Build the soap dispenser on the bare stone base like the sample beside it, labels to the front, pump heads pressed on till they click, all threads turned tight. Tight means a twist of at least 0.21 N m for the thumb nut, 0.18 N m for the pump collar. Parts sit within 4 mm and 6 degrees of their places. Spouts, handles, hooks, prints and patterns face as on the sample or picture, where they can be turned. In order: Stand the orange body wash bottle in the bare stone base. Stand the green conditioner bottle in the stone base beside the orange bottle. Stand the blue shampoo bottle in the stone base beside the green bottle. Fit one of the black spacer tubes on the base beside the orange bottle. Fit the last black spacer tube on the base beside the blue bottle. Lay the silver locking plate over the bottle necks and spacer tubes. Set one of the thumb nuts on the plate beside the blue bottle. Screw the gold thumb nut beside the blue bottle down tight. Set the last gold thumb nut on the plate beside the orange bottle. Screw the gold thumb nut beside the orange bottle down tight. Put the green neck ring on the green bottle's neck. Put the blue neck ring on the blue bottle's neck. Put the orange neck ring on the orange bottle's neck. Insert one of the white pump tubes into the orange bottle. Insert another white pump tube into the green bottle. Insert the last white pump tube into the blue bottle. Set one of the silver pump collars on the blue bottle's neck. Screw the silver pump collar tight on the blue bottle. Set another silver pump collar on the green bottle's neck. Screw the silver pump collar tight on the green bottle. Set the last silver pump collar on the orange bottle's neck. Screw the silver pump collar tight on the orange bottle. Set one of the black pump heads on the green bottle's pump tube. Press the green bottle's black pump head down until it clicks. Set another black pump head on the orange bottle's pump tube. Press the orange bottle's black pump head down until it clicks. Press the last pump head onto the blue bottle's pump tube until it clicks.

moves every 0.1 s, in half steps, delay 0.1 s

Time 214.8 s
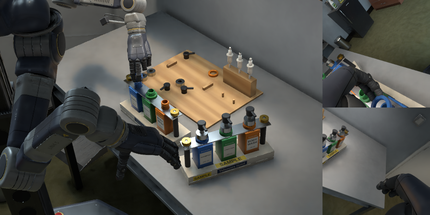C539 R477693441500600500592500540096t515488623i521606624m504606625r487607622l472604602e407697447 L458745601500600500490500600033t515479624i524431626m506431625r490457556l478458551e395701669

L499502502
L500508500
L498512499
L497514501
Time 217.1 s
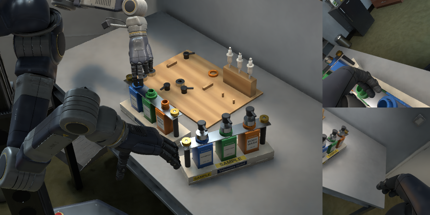C539 R477693441500600500592500540096t515488623i521606624m504606625r487607622l472604602e407697447 L460748602500600500487500599047t515485625i524422626m506423626r490459559l478460554e394702668

L553496546500456500500r500501505l500500502
L558518550500454500500r500500502l500500502e495506494
L559526548501452498500r500500502
L559528548501452498500
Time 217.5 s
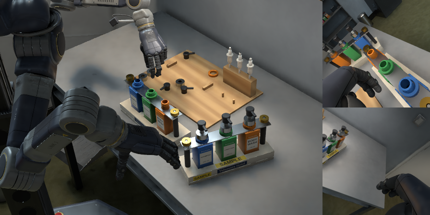C539 R477693441500600500592500540096t515488623i521606624m504606625r487607622l472604602e407697447 L472748612500600500455500589048t515485625i524422626m506422626r490460565l478460557e393702667

L557528547500452500500l501500501
L557526547500454500500
L557526547501454498500
L557528547501454498500l500501501
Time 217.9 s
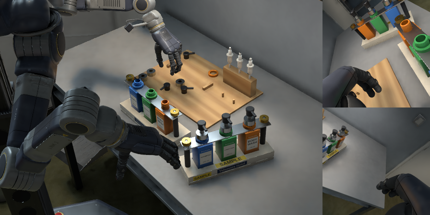C539 R477693441500600500592500540096t515488623i521606624m504606625r487607622l472604602e407697447 L487755624499600500423500564048t515485625i524422626m506422626r490460566l479460559e395707663

L557528547501452498500e521512488
L557528547501452498500e525510488
L557528547501454498500e530510484
L559526548501454498500e534510482
